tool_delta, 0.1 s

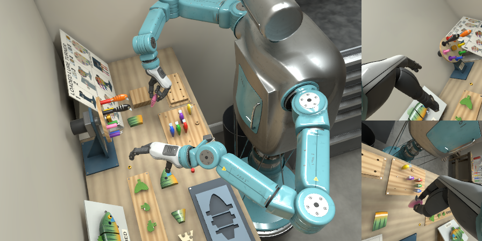R -175 1009 926, -41 90 -16, 85 32 -41, 5, tips 15 32 124, 16 58 125, 7 45 64. L -161 918 576, -50 86 10, 83 51 -20, 96, tips 15 12 123, 21 -106 124, 4 -106 125. Base. Camera 1182, -6 78 62, 100 8 0

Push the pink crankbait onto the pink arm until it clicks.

R473502495515484519495t502513496i502486495m500500500 L500500500
